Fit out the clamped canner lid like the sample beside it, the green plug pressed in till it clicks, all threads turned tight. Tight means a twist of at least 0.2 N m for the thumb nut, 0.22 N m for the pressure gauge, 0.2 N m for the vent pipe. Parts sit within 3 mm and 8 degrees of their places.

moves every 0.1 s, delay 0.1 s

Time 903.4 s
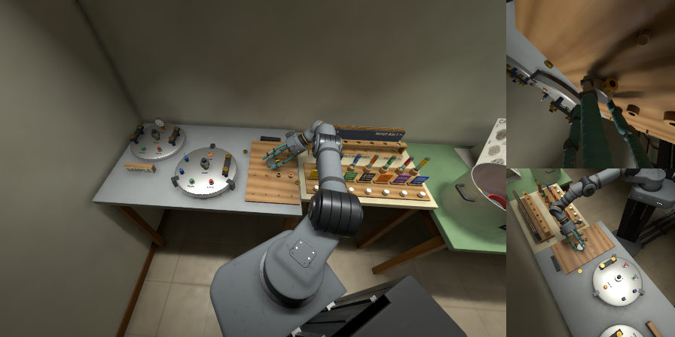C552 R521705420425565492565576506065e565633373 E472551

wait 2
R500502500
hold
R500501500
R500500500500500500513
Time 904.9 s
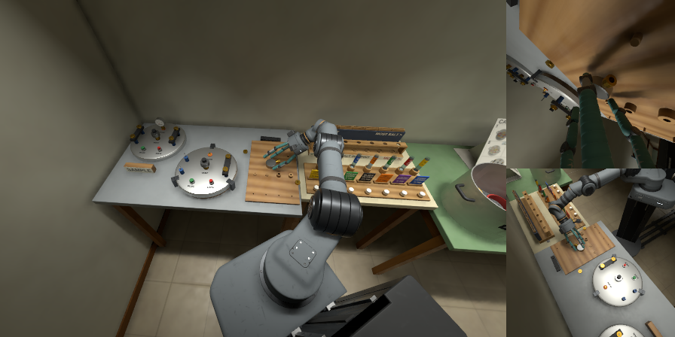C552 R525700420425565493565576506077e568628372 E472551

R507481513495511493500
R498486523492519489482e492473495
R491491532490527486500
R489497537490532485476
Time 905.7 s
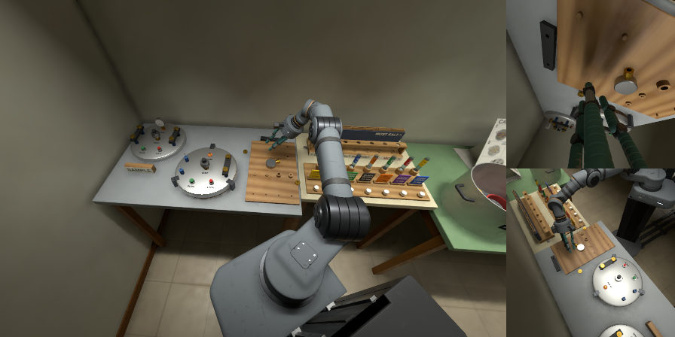C552 R523693441451585518568550447033e557612372 E472551

R485507539500538491500
R485509539502539492500
R486513537504538494500
R487516533506534495500e458516512
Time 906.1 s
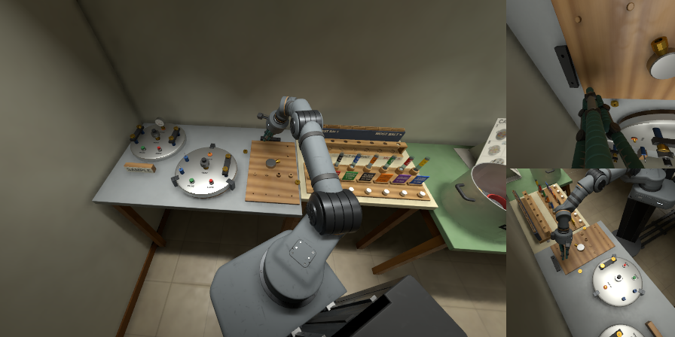C552 R517696459482591537530542414014e536609377 E472551

R492517523505524497500
R496516511504515498500
R501511504
R500506501502503499500
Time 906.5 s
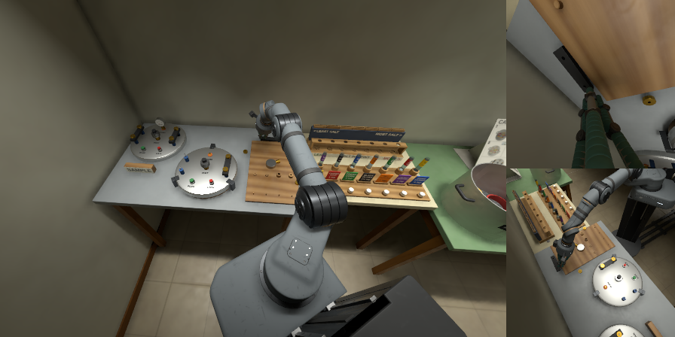C552 R514703467498589546503546411014e527616380 E472551

hold
hold
hold
R500507503
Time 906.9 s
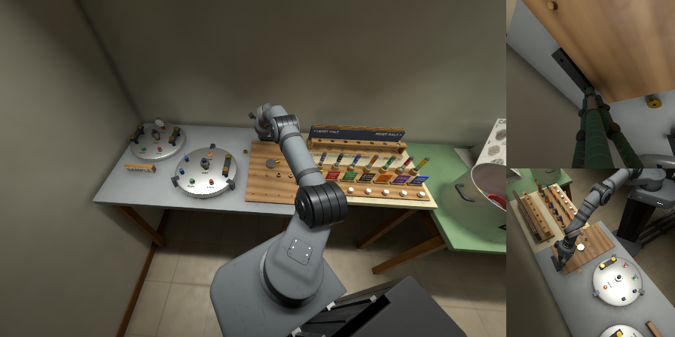C552 R514704467499588547502547412014e527617379 E472551

R500513506
R500514506
R500510505500499500500
R501506505
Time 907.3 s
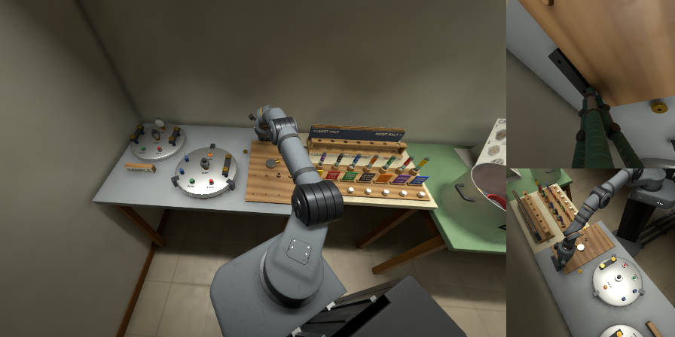C552 R514709469499589547503547412014e526621381 E472551

R501506506500500500500
R501506507
R501507508
R501508506
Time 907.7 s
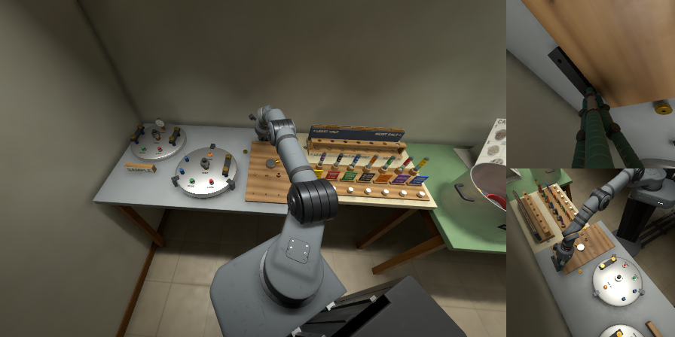C552 R514709472498589547503547412014e525623383 E472551

R501508503
R502509505
R502509510500501500500
R503508512501501501500
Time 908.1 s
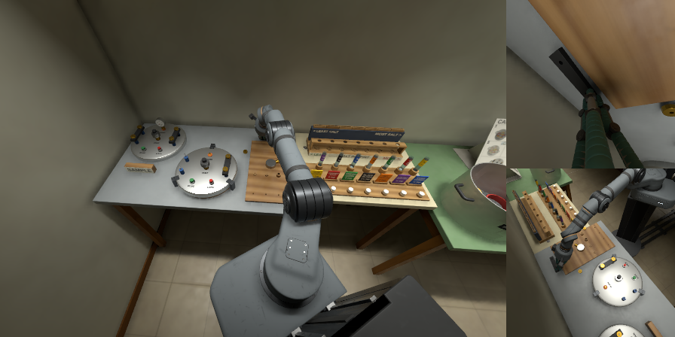C552 R514709475499588547503547412013e523626385 E472551

R504507512503501501500
R506506513505501500500
R508505513507501500500
R509505513507501500500
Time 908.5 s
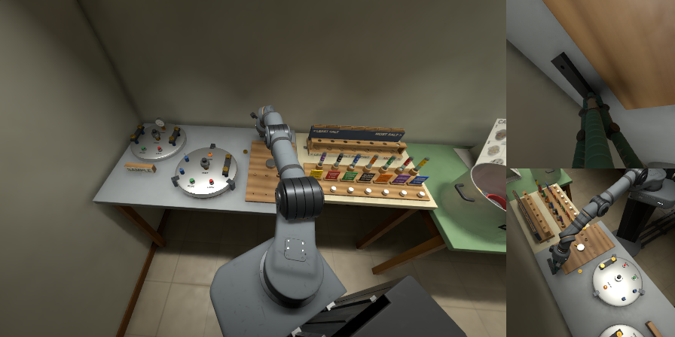C552 R516710480499586551502551414012e522631386 E472551

R511505512506501501500
R511505511506501501500
R511505510506502500500
R512505509506502500500
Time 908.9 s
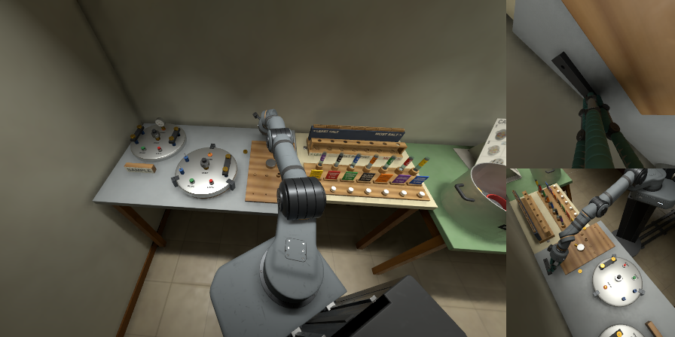C552 R520710485500579561500561421012e526635384 E472551

R513504508505502500500
R513502509505502500500
R512500508506502500500
R512499507506501500500
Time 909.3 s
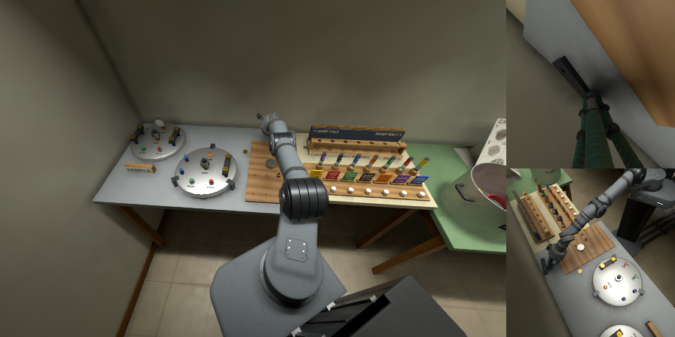C552 R526711488502574567498567426013e528640382 E472551

R514499506505501500500
R515500506504502500500e506503499
R512500505504502500500e506501498
R507500502e504501499
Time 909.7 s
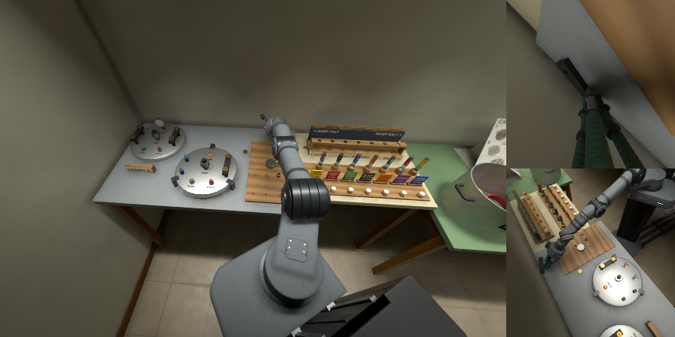C552 R531711491504569572496572431014e531641382 E472551

Re502500499
hold
hold
R500500498
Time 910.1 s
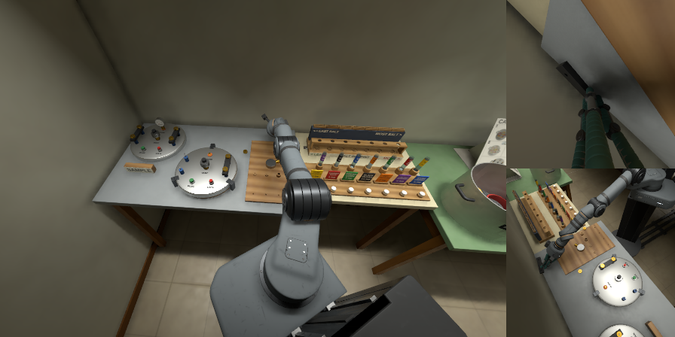C552 R532711491504568573496573432014e532641382 E472551

R501498495
R502493493e510495492
R502487494500499499500e509487495
R504486495500496496500e509483497
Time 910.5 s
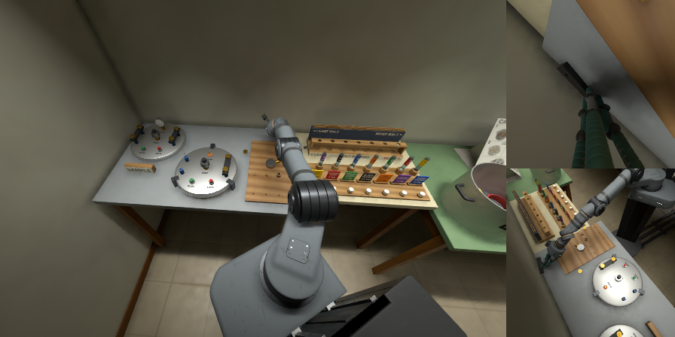C552 R533709489505568573496573432014e535639379 E472551

R508488497499492491496
R514493499498486484500
R516496501497481479496
R518498502497480476500
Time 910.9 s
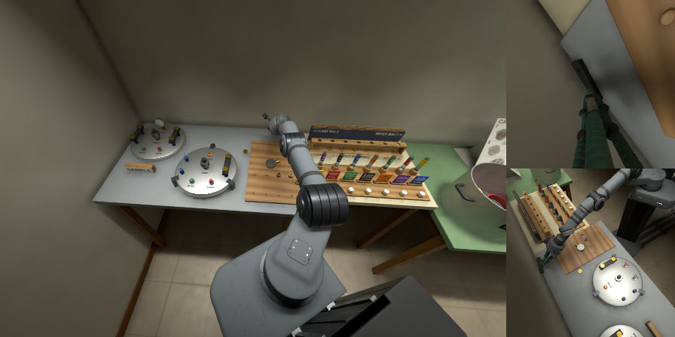C552 R537704488505568573520571432009e538632380 E472551

R518497503497479476500
R519498502497479476500
R518497502497480476500
R517498502497481478500
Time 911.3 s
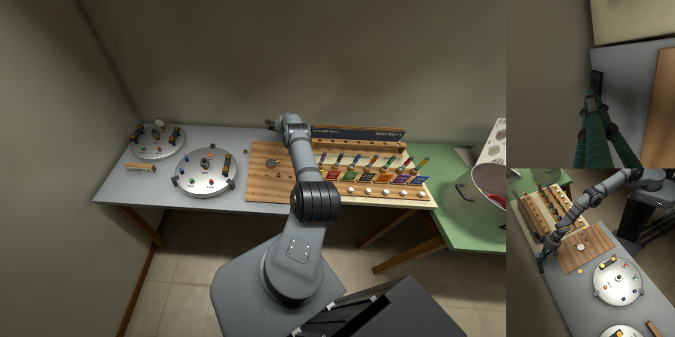C552 R545703489507569572562553442008e540627383 E472551

R514498502498484482503
R509499501499491489503
R503500500500497496497
hold
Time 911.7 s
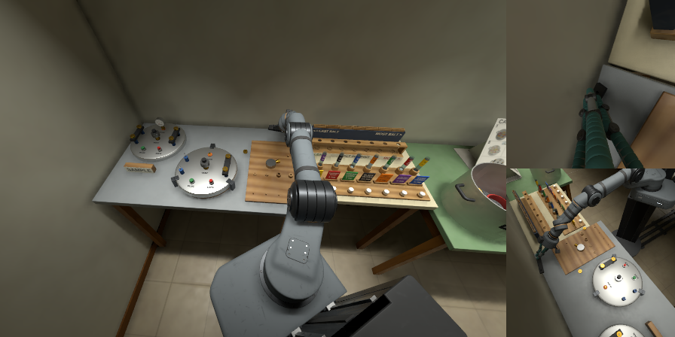C552 R550702490509569572582536455010e541627383 E472551

hold
hold
hold
hold
R500499500e501500499
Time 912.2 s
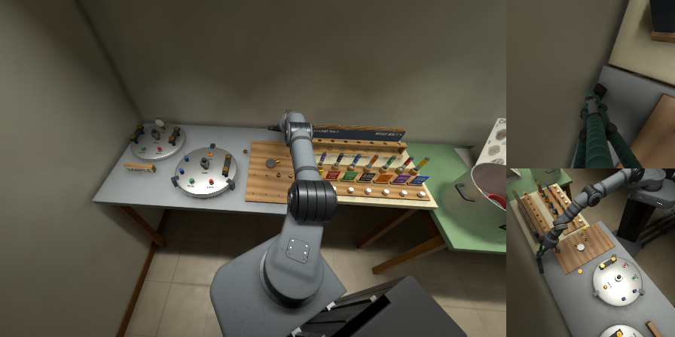C552 R550703490509569572582536455004e541627383 E472551

Re501500500
Re502501499
Re501500500
Re501500500
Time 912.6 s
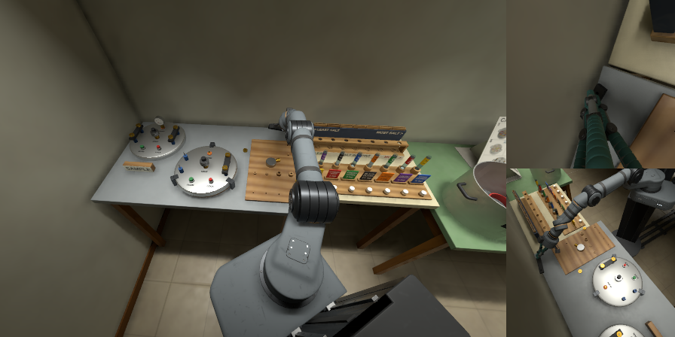C552 R550698490509569572582536455004e541623383 E472551

Re502502499
Re501504499
Re501503499
Re500504499
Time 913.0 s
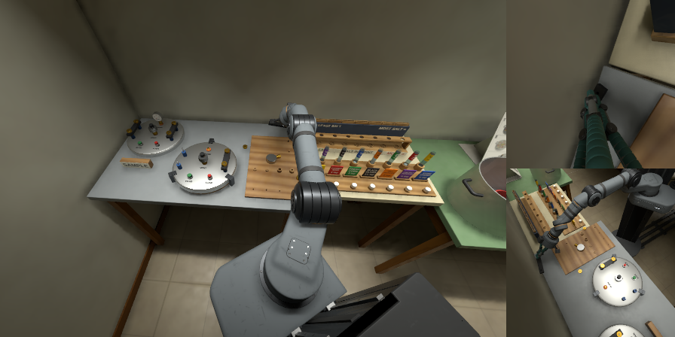C552 R550690490509569572582536455004e542616383 E472551

Re500505498
R500501500e501506498
Re500504499
hold
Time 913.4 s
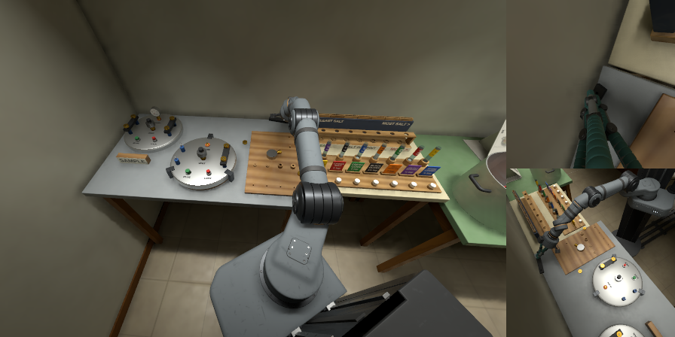C552 R550684490509569572582536455004e542611382 E472551

hold
hold
hold
R500502501
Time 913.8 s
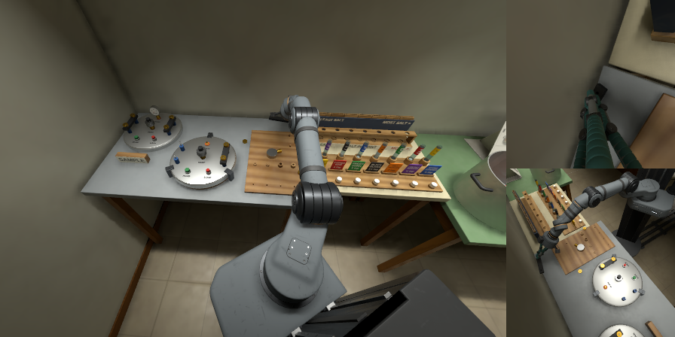C552 R550682490509569572581536455004e542610382 E472551

R500505504
R500509508500500499500
R500510510
R500509509
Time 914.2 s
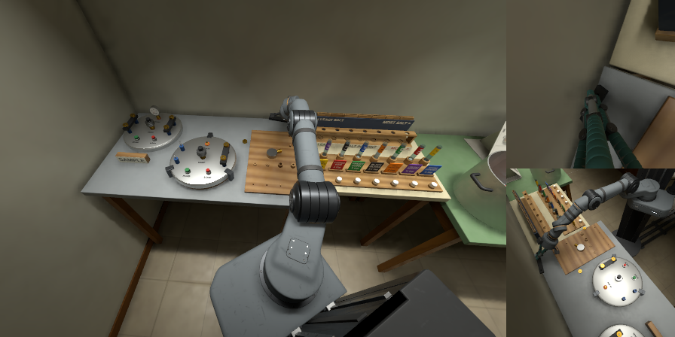C552 R550685492509569572582536455004e541614383 E472551

R501507506
R501506503
R500506502
R500505501
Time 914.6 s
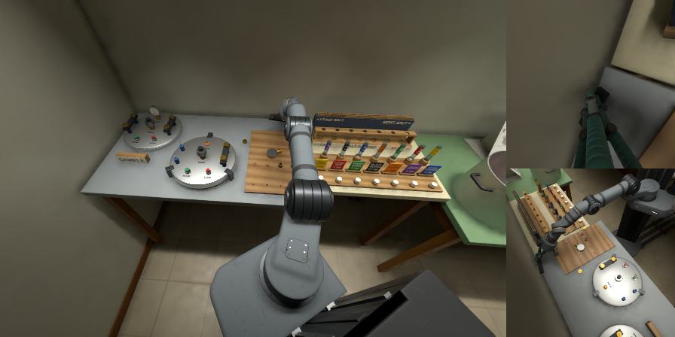C552 R550688495509569572582536455003e540622385 E472551

hold
hold
R499505496499500500500
R498505491498500500500
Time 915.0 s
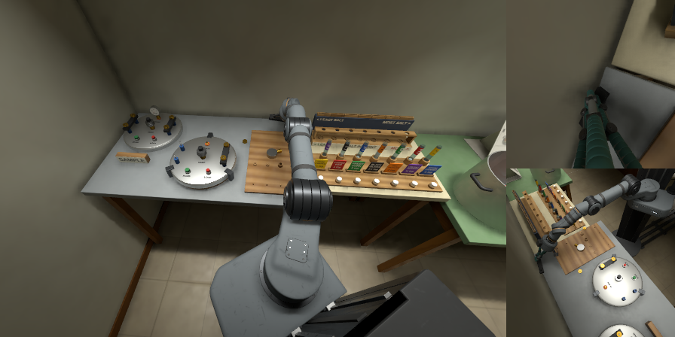C552 R550688495510568572582536455003e540621385 E472551

R496505488497500501500
R495505488496499501500
R495505489496499501500
R495505488496500501500
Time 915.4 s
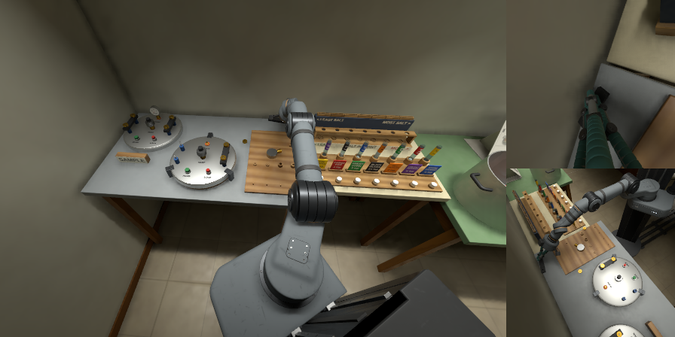C552 R549688491509570570582535455003e541616384 E472551

R494505488496500500500
R494505488495499500500
R494505488
R495505489496500501500
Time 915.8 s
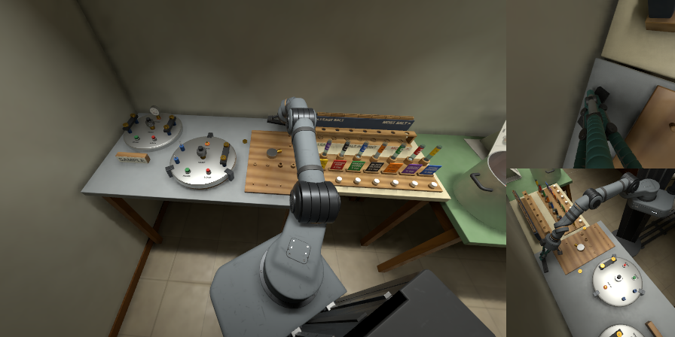C552 R547688487508574567582533454003e540612383 E472551

R496505492
hold
hold
hold
R491505496498500500500
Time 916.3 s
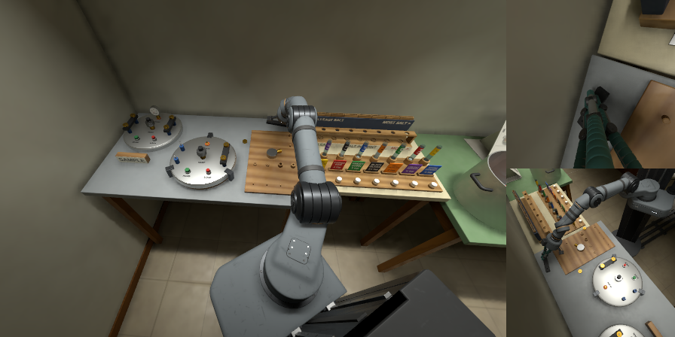C552 R546688485508575566582533453003e540609382 E472551

R483505494497499500500
R478505494497499500500e489499499
R478505494497500501500
R478505493497500501500
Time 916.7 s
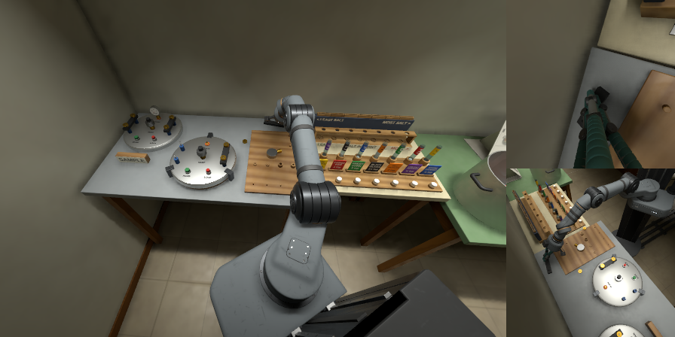C552 R541688484507576564583532453003e537608382 E472551

R478505493497499500500
R477505494497499500500
R477505494
R477505494497500501500
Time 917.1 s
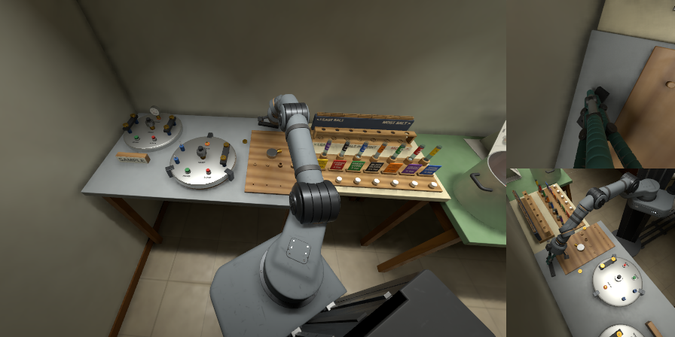C552 R532688482507578562583531453003e532606382 E472551

R478505495497499501500
R477505496
R477505497498499500500
R477506498
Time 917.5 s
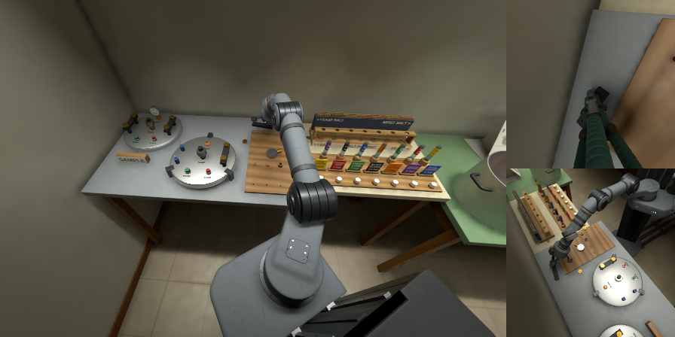C552 R522688480505579561583530453003e525605382 E472551

R477506499
R478506498498500500500
R477506499
R477506499
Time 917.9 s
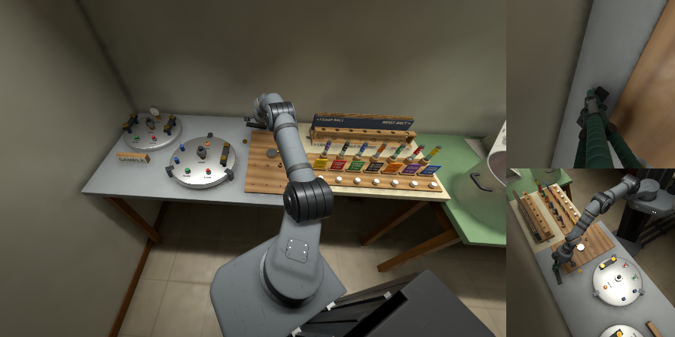C552 R513688480505580559583529453003e519606383 E472551

R476506499499499500500
R477506499
R478506499498499500500
R477506499
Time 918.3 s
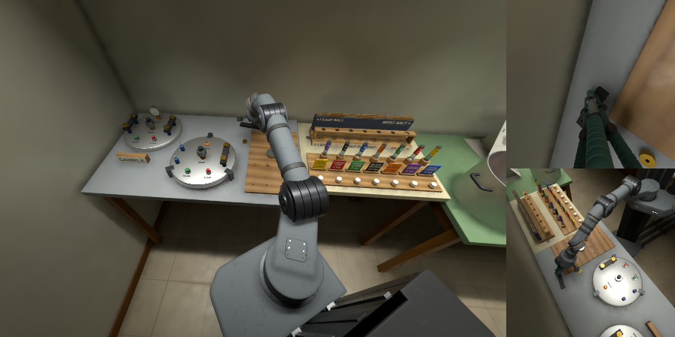C552 R504688480505580559584529454003e513608383 E472551

R477506499
R477506498499499500500
R478506497
R479506494498500501500
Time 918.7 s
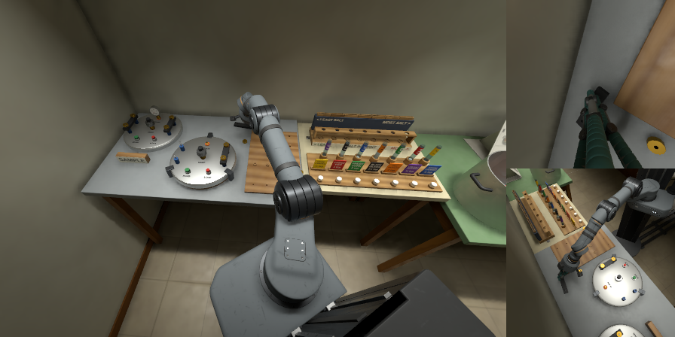C552 R496688480504581558584528454003e509609383 E472551

R479506491
R482506487497500500500
R485506483497501500500
R488506480496501500500e497494492
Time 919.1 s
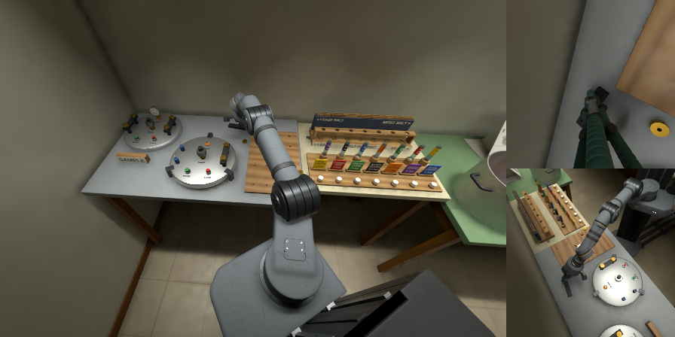C552 R488688477504582557584528454003e504609382 E472551

R490506478496501500500e497493493
R492506478496501501500
R491506478496501500500
R492506478496502500500
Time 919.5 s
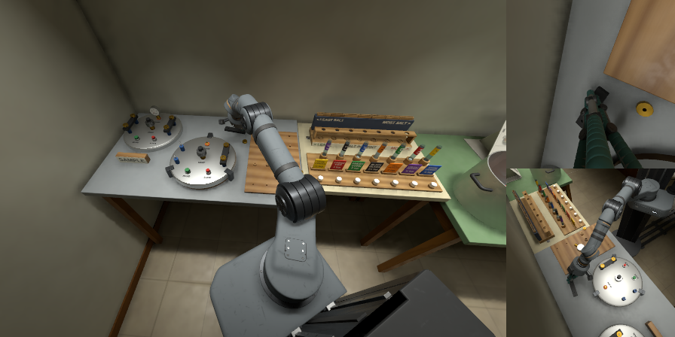C552 R483688468504584554583527451003e502603378 E472551

R492506478
R493506478496501500500
R493506478496501500500
R493506481496501500500
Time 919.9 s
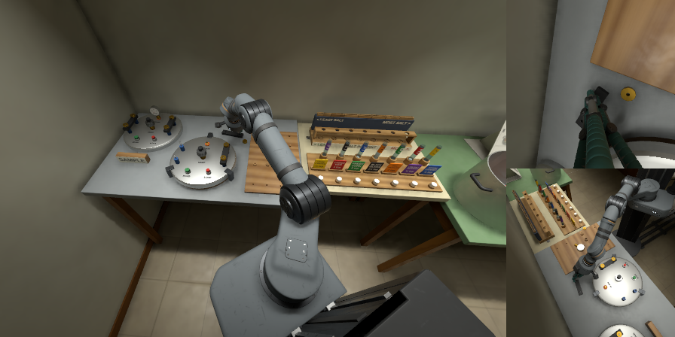C552 R480688460505586551582525449003e501599375 E472551

R494506484497501500500
R497506490
hold
hold
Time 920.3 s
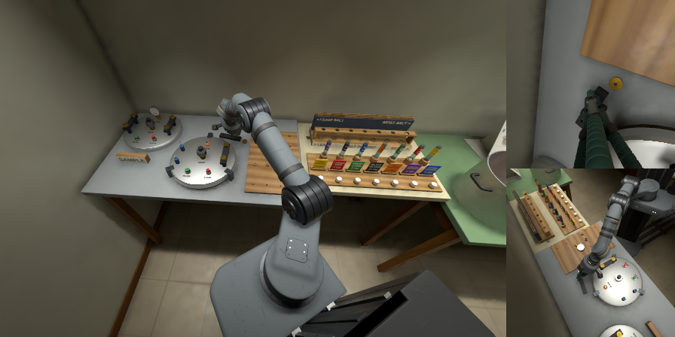C552 R478688455505587550582525448003e500597373 E472551

R500496496
R500488496498503502508
R499484498497513513500
R499489499495524525518
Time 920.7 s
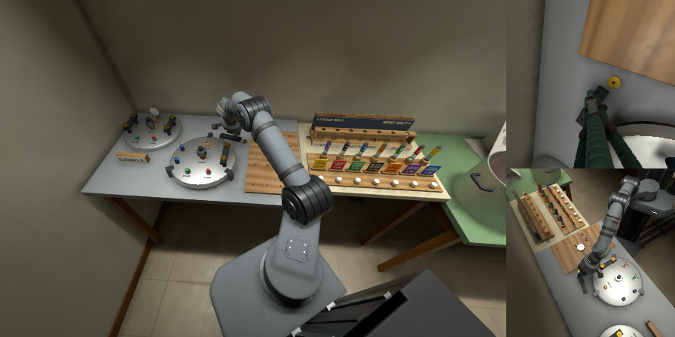C552 R478685453504588548579526444004e502594372 E472551

R500493500492531530500
R500494501490533531526
R498495500488533530500
R499495500486533529522e523508508
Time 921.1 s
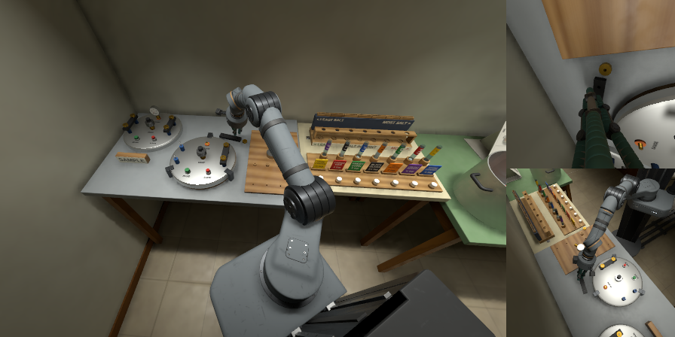C552 R477682453486591539531542414022e511593374 E472551

R500495500483533528500
R500496500481532527510
R498498500482528523500
R497499500482525520500
